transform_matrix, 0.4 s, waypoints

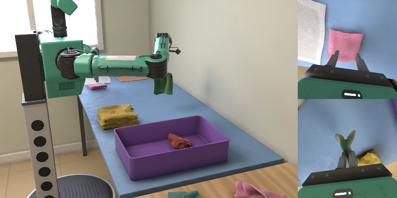R 598 -91 247, 0 1 -100, -44 -90 -1, 9. L 318 563 72, 0 0 -100, 0 -100 0, 55. Base. Camera -58 -1732 740, 31 89 -34, 94 -33 -2
right matrix: 0.899 -0.438 0.000 0.598 -0.438 -0.899 0.006 -0.091 -0.003 -0.005 -1.000 0.247; gripper: 0.009
left matrix: 1.000 0.001 -0.004 0.318 0.001 -1.000 0.004 0.563 -0.004 -0.004 -1.000 0.072; gripper: 0.055
base: 0.000 0.000 0.000

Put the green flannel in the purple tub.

right matrix: 0.740 -0.673 0.001 0.600 -0.673 -0.740 0.003 -0.241 -0.002 -0.002 -1.000 0.264; gripper: 0.005
